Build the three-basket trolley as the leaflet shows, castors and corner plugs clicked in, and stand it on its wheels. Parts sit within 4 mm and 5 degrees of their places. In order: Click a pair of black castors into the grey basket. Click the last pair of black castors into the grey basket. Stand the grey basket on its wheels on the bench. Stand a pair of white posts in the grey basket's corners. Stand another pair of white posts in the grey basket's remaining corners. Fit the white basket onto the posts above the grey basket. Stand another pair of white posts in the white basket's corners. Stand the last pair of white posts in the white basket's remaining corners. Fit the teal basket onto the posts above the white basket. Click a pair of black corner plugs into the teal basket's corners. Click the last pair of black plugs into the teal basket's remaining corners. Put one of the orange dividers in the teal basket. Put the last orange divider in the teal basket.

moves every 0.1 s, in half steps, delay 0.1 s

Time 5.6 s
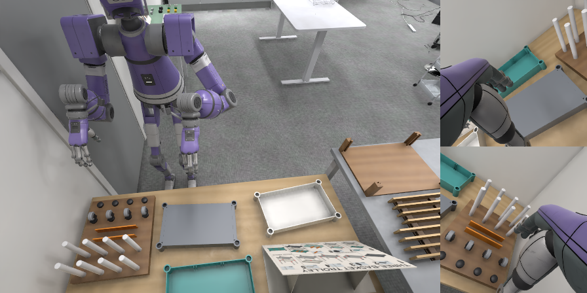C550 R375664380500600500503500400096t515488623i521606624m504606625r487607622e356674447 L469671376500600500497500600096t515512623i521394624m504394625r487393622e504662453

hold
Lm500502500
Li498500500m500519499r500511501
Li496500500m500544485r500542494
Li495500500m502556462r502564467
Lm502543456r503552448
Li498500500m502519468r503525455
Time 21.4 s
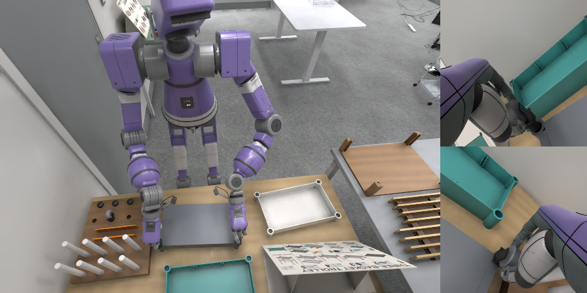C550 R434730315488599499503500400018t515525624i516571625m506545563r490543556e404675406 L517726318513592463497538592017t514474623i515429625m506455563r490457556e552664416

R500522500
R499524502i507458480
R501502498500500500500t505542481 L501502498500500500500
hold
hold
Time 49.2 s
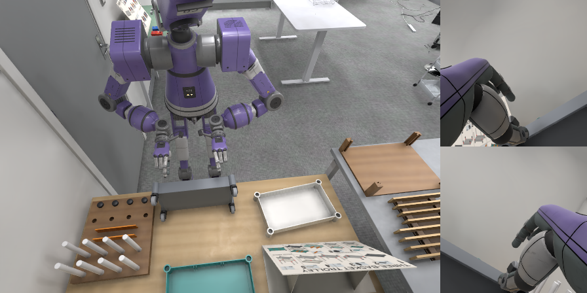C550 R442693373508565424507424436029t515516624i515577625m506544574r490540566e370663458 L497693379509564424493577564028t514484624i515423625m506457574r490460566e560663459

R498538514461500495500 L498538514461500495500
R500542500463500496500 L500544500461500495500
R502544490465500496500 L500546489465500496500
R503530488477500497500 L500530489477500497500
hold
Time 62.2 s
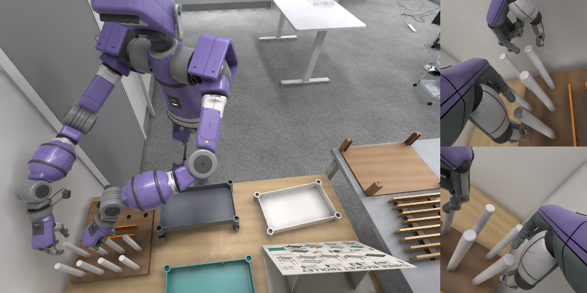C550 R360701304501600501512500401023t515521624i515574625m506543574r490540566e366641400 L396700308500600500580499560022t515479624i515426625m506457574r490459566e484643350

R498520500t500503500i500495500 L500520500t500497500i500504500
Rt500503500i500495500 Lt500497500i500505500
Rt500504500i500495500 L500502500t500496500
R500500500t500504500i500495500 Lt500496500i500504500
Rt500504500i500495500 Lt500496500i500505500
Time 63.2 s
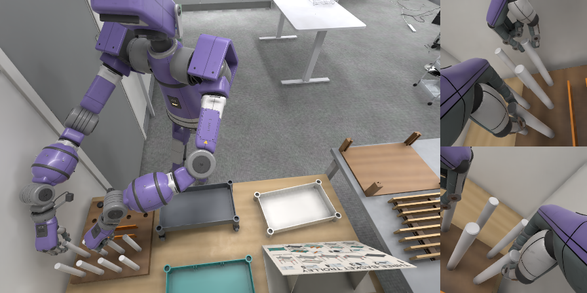C550 R360704304500600500512500401007t515530625i515561626m506543574r490540566e368641399 L396704308500600500580500560007t515469624i515438626m506457574r490459566e483645352

Rt501513496i502487495m500500497r500500497 Lt500495498i501506498m500500499
Rt502516495i503485495 Lt501489497i502511496m501500497r500500497
Rm500500497r500500497 Lt501484495i502515494
Rt502516495m500500497r500500497 Li502514495m500500497r500500497
R502498500m500500497 Lt501484495i502514495m500500497r500500497
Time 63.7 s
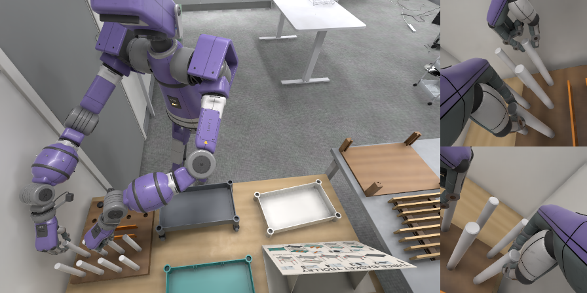C550 R360704304500600500512500401006t515531624i517559625m506544571r490540563e368641399 L396704308500600500580500560005t515468624i516440625m507457572r490459563e483645352

Rm500500497r500500497 Lm500500497
Lm500500497r500500497
R500500500i501485495m500500497r500501497
Lm500500497r500499497
hold
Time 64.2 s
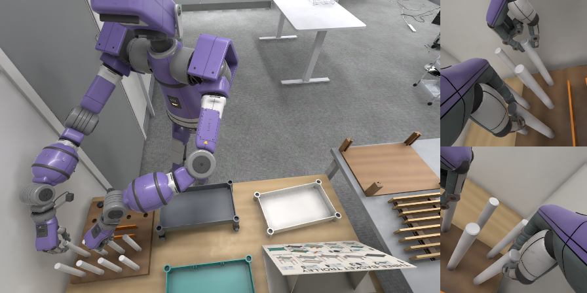C550 R360704304500600500512500401006t515531624i516559625m506544567r490541558e368642399 L396704308500600500580500560005t515468624i516440625m506456568r490459559e483645352

R500490500m500500497r500501498 L500486500
R500478500 L500462500m500500497r500499498
R500466502 L500436498
R501462504500502500500m500501498r500501499 L500420500e513468478
R499458508500506500500 L500404500t502484495m500499499r500499499e512460474
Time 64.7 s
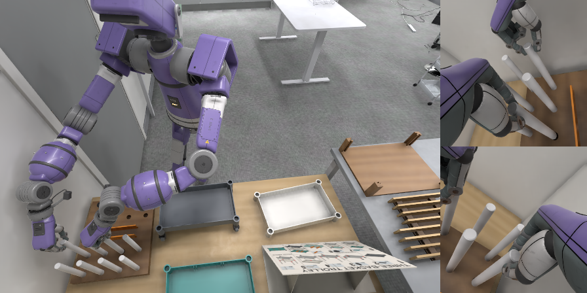C550 R361699304500600500512500401006t515531624i516559626m506544564r490542556e366641400 L396695307500600500580500560005t515468624i516440625m507456564r490458556e484643350

R499458510500510500500 L500394500e509456475
R498458516500514500500 L498384500e505454475
R499460520500516500500 L500384500e501450478
R497462523500520500500 L506386501500498500500
R497458523500522500500 L516380500500492500500t501486496i502513496
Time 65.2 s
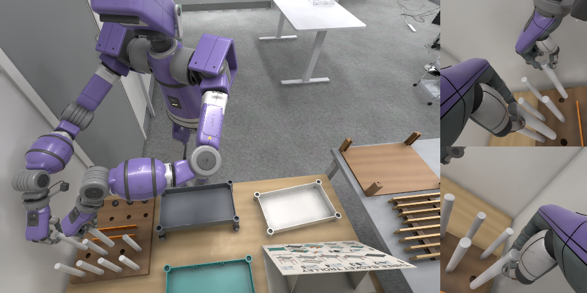C550 R360689308500600500500500400006t515531624i516559626m506545562r490543555e360642406 L396667308500600500580500560005t515468624i516440625m507455563r490457555e487632344

R498466527502524500500 L536400501502484500500t501484495i502514495
R498466529502524500500 L561418499500472500500
R498464527500522500500 L579446499500464498500
R500462526500522500500 L587470500500460498500
R498464527500524500500e484494514 L589490500502460500500
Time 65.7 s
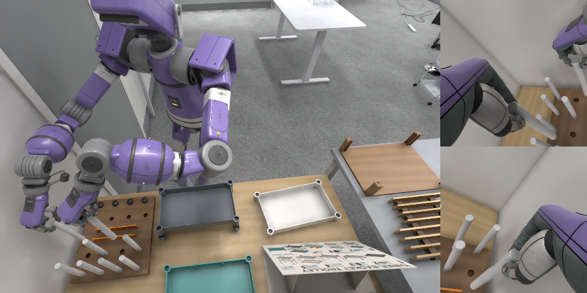C550 R359679314500600499480499402006t515531624i516559626m506545562r490543555e356643412 L409646308500600499565501576005t515468624i515440625m507455563r490457555e494623340

R498464527502524500500 L589504500502458500500
R497464525502522500500 L585522498502460500500e560508510
R500462526500522500500 L581548499500462498500e561518516
R498464527500524500500 L567578501500470498500e553532521
R498464527500524500500 L538598501500482500500e536542523
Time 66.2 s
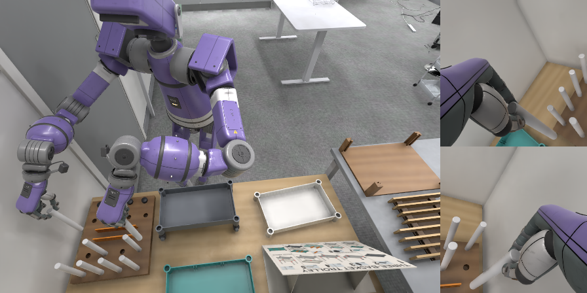C550 R359670321500600499460499408006t515531624i516559626m506545562r490543555e352642415 L431652307500600499535501593005t515468624i515440625m507455563r490457555e510626342

R499472520502518500500 L516586500502492500500e519534520
L504546499
R498496502 L500512500
hold
R500500500
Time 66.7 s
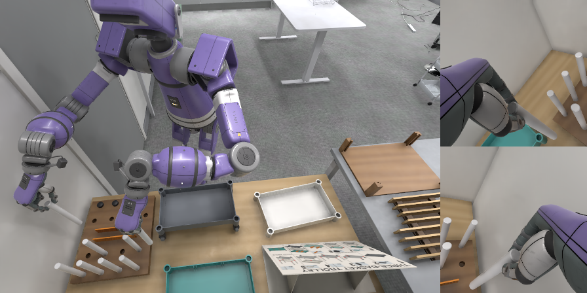C550 R359665325500600500451500413006t515531624i516559626m506545562r490543555e351641415 L434665308500600500530500595005t515468624i515440625m507455563r490457555e515632346

hold
B499500501
B494504509
B484511524
B473518542
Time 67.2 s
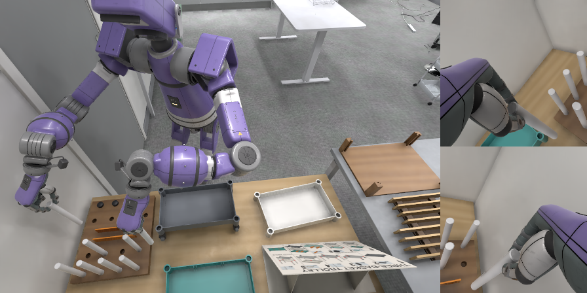C550 R361666324500600500452500412006t515531624i516559626m506545562r490543555e352641415 L437666308500600500529500596005t515468624i515440625m507455563r490457555e516632347

B462524558
B456527566
B453528570
B454528568
B459525561
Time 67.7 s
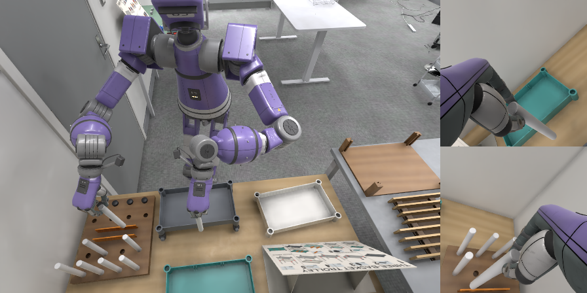C550 R409665322500600500472500404006t515531624i516559626m506545562r490543555e378641409 L486665322500600500508500600005t515468624i515440625m507455563r490457555e552632375

R498500500498500500500 B467520549
B478514534
Rt503515495 B491506516
hold
hold
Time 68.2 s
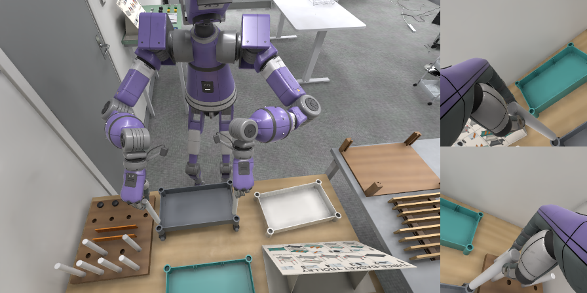C550 R437665326499600499485499401006t516531624i516559626m506545562r490543555e398641408 L514665337499600500495500600005t515468624i515440625m507455563r490457555e575632401

hold
Rt501514496i503485494
hold
hold
hold
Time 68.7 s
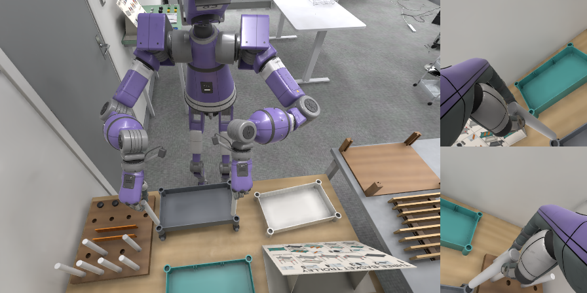C550 R436665325500600499485499401006t517531624i516559625m506545562r490543555e397641407 L513665336500600500495500600005t515468624i515440625m507455563r490457555e575632400

hold
hold
R497524503500506500500 L509524504500496500500
R494548507500510500500 L517548506500492500500
R494564509502510500500 L519562506500490500500
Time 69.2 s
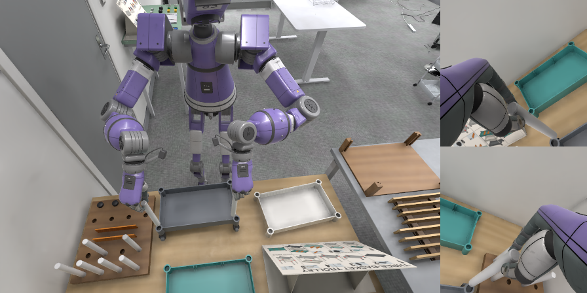C550 R436668326500600500482500402006t516531624i517559625m506545562r490543555e397642408 L514668336500600500493500600005t515468624i515440625m507455563r490457555e575633401

R494556507500508500500 L515556505498492500500
R497536503500506500500 L509538504
R500514502 L503514503500498500500
L500500500
hold
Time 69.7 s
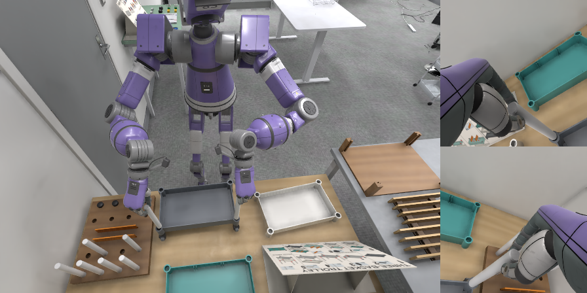C550 R435678327500600500477500403006t516531624i517559625m506545562r490543555e398647411 L517678337500600500488500599005t515468624i515440625m507455563r490457555e576637405

hold
hold
hold
hold
L498498500
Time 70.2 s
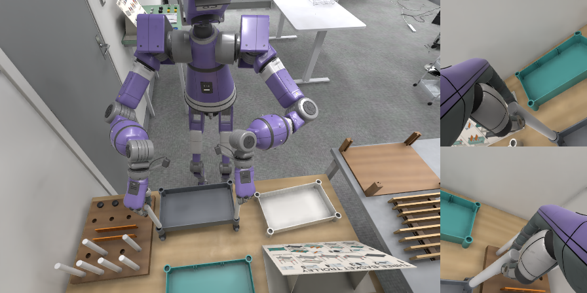C550 R435678327500600500477500403006t516531624i517559625m506545562r490543555e398647411 L517678337500600500488500599005t515468624i515440625m507455563r490457555e576637405

hold
hold
hold
R495502497 L502502500
R492504492 L504504499
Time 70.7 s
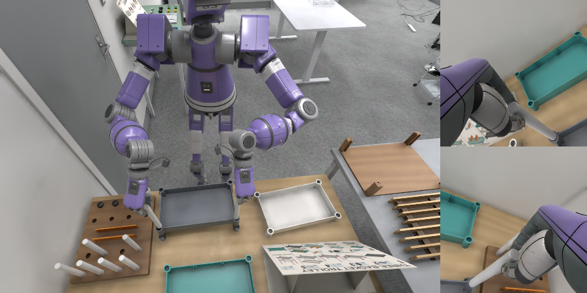C550 R435678327500600500477500403006t516531624i517559625m506545562r490543555e398647411 L516678337500600500488500599005t515468624i515440625m507455563r490457555e576637404

hold
hold
hold
R500500500
R502504500 L500504500
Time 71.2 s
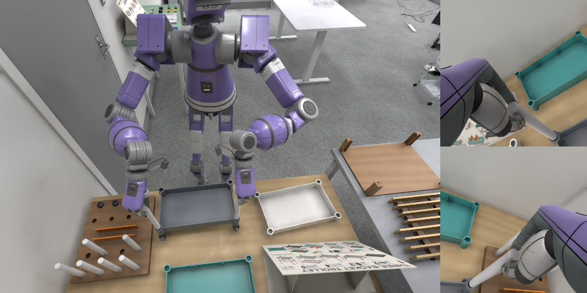C550 R434678326500600500477500403006t516531624i517559625m506545562r490543555e398646411 L517678337500600500488500599005t515468624i515440625m507455563r490457555e576637405

R504506501 L498506500
R504510501 L498510500
R500510500 L500510500
R498510500 L500510500
R500506500 L500506500
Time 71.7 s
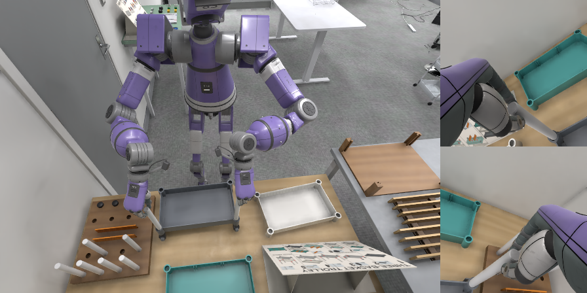C550 R434680326500600500477500403006t516531624i517559625m506545562r490543555e399647412 L517680337500600500488500599005t515468624i515440625m507455563r490457555e576638405

R500504500 L500506500
R500504500
R500504500 L500504500
R500504500 L500504500
R500506500 L500508500
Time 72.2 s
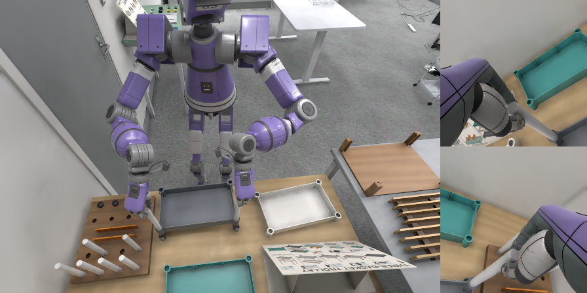C550 R434682326500600500477500403006t516531624i517559625m506545562r490543555e399648412 L517682337500600500488500599005t515468624i515440625m507455563r490457555e576639405

R500510500 L500510500
R502512502 L500510500
R502512502 L500510500
R500512502 L500512500
R500512500 L500512502
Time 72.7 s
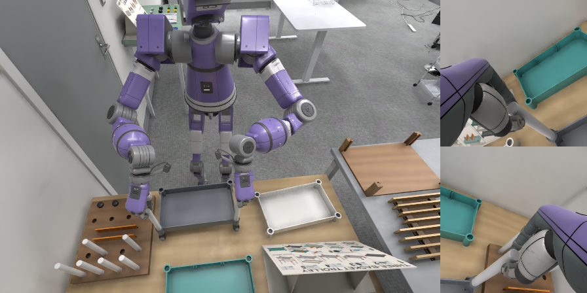C550 R434684326500600500477500403006t516531624i517559625m506545562r490543555e399649413 L517684337500600500488500599005t515468624i515440625m507455563r490457555e576640406

R500512500 L500512500
R500510500t500515495 L500510500
R500506500 L500506500
hold
R500500500 L500500500
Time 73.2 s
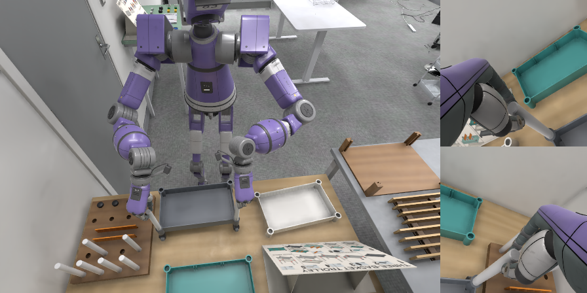C550 R434686326500600500477500403006t516531624i517559625m506545562r490543555e399649413 L517686337500600500488500599005t515468624i516440625m507455563r490457555e575641406

hold
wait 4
Rt501508498i501492498 Lt501491498i501508498
R500498500t500501500i500499500 L500498500t500499500i500501500
R500496500t500499500i500501500 L500496500t500501500i500499500
R500490500t500498500i500501500 L500490498t500502500i500499500
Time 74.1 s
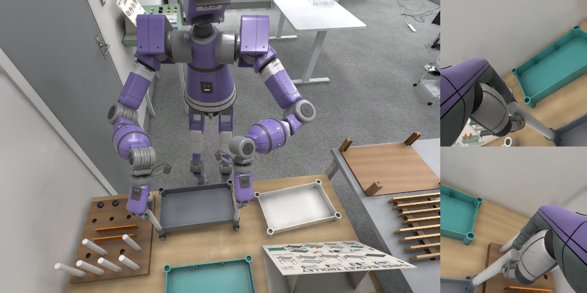C550 R434686326500600500477500403008t516530624i516560626m506545562r490543555e399649413 L517686337500600500488500599006t515469624i515439626m507455563r490457555e575641406

R500458498t500498500i500502500 L498456498t500502500i500498500
R501420496500498500500t500498500i500502500 L494420499500502500500t500502500i500497500
R504400493500496500500t500495500i500507500m500500502r500499503 L482400496500508500500t500505500i499493500m500500502r500502503
R505404489500494500500t500497500i499507500m500499507r500498506 L473404492500514500500t500505500m500500504r500501505
R504440491m500499505r500497507 L479440493i500496500m500501504r500501506
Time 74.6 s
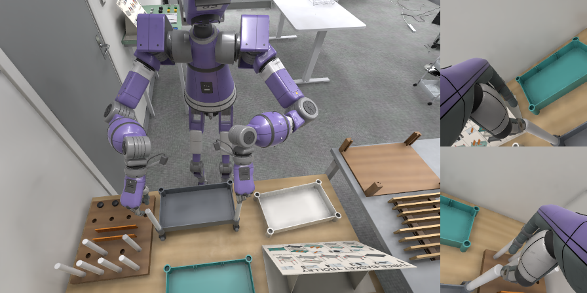C550 R435670325500600500479499402014t516526624i516565626m506545563r490542557e399645410 L514670336500600499492501600013t515473624i515433626m507455564r490458557e575636403

R503474495m500500506r500498506 L491474496m500501507r500501506
Rm500501504r500500505 Lm499500505r500501505
R500498500500498500500t500499500 Lr500501504
R500500500m500500502 Lm500500502
Rm500500502r500500501 Lm500500502
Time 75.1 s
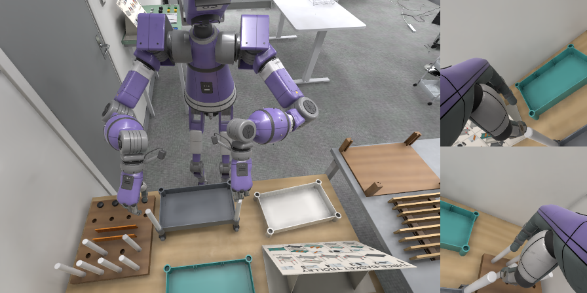C550 R435664324500600500481500402017t515525624i516569626m506545571r490541565e399642407 L512664335500600499495501600017t515475624i515431626m506456571r490459565e574633400

Lm500500502
Rm500500502 Lm500500502
L500502500
R500502500m500499501
Rm500499501
hold
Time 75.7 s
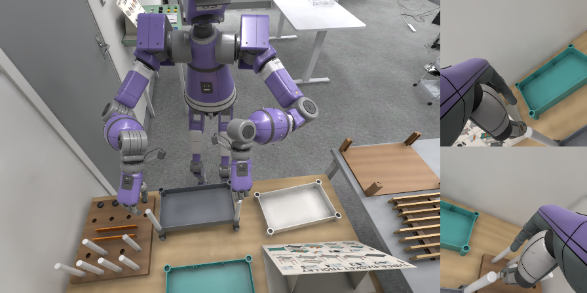C550 R435665324500600500481500402017t515524624i516569626m506544574r490540566e399642407 L512664335500600499495500600016t515475624i515431626m506457574r490459565e574634400

hold
B503499497
B512496487
B526491473
L497504493 B539485460
B550481449
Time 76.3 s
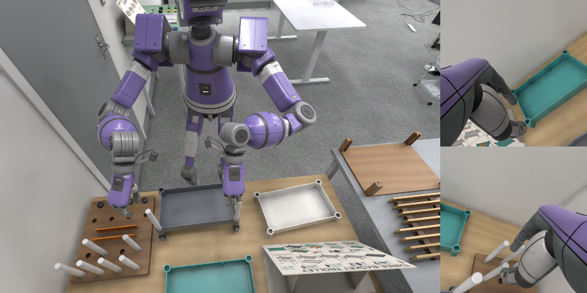C550 R426664321500600499476499403017t515524624i516569626m507543574r490540566e395642405 L504664329499600499500501600016t515475624i515431626m506457574r490459565e569634393

B558478441
B559477439
B558477440
B553479444
B547482450
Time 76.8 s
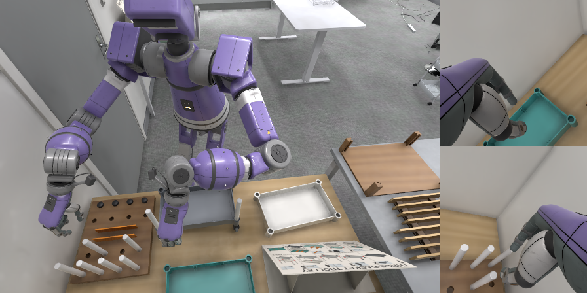C550 R382665308500600500456500410017t515524624i516569626m507543574r490540566e370642398 L459665299500600500520500598016t515475624i515431626m506457574r490459565e539634350

B535486463
B523491476
hold
hold
L505498503500502500500
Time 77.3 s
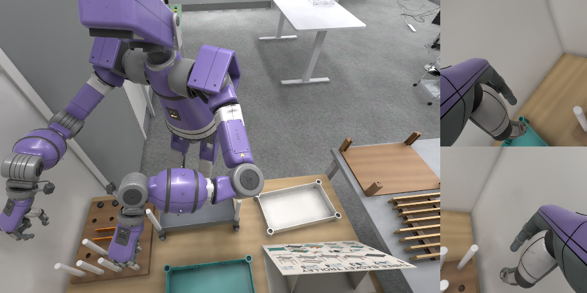C550 R360665305500600500448500415017t515524624i516569626m507543574r490540566e355642396 L436665289500600500530500595016t515475624i515431626m506457574r490459565e516634329

hold
hold
hold
hold
hold
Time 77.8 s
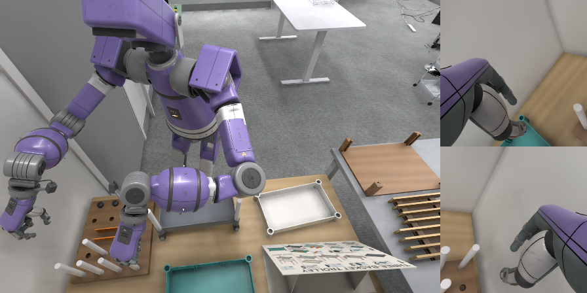C550 R361665306500600500448500415017t515524624i516569626m507543574r490540566e356642396 L437665290500600500530500595016t515475624i515431626m506457574r490459565e517634329

hold
R500504498i500501499 L494504499500502500500
R502522486500494500500t500494500i500506499 L470522500500514500500t500506500i499494500
R502544471500486500500t500492500i500508500 L442544502500526500500t500508500i499492500
R503558463500482500500 L424558504500534500500i500493500
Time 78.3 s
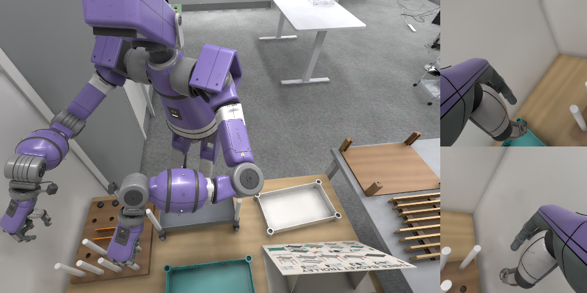C550 R361667304500600500450500413021t515522624i516572625m507543574r490540566e356642396 L433667290500600500536500593020t515478624i515428626m506456574r490459565e516634329

R503558463500482500500 L422556503500534500500
R503558463500482500500 L422556503500534500500
R503556463500482500500 L422556503498536502500
R503554463498482500500 L422556503498536502500
R503556463498482500500 L420558503500536502500
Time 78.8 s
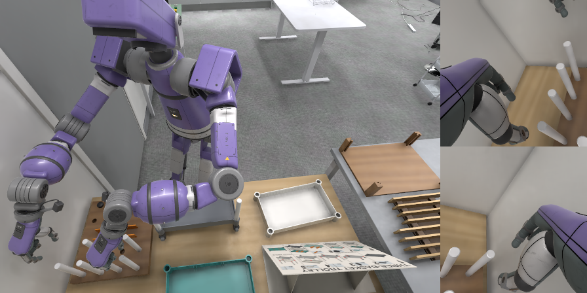C550 R362682294500600501465501406029t515516624i516577626m506543574r490540566e361644392 L413682290500600500563500578028t515483624i515423626m506456574r490459565e503639330

R503558463498482500500 L420556503500534502500e434502503
R502552467500484500500 L428550502498532502500
R503534479500490500500 L454532500498522502500
hold
hold
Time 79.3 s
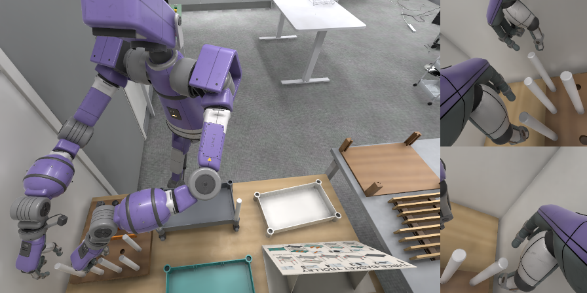C550 R362694287500600501477501403029t515516624i516577626m506543574r490540566e367644385 L397694291500600500580500560028t515483624i515423626m506456574r490459565e487640331

R500500500
hold
hold
R498526500t500504500i500497500 L498528500t501496500i500503500
R498552500t500506500i500495500 L498552500t501494500i500506500
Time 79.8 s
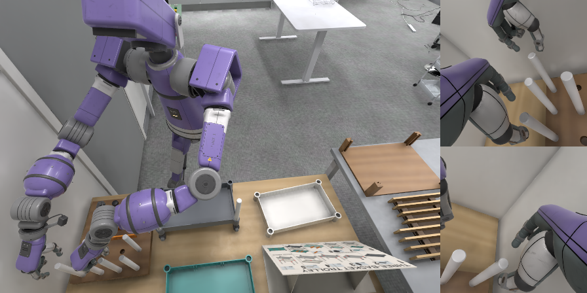C550 R362694287500600500477500403029t515516624i516577626m506543574r490540566e367644385 L397694291500600500580500560028t515483624i515423626m506456574r490459565e487641331

R498558500 L498558500
R500538498t500504500i500495500 L498538498t500495500i500506500
R500520500t500503500i500495500 L500520500t500496500i500506500
Rt499503500i499495500 L500510502t500496500i500506500
Rt499503500i499495500 Lt500496500i500506500
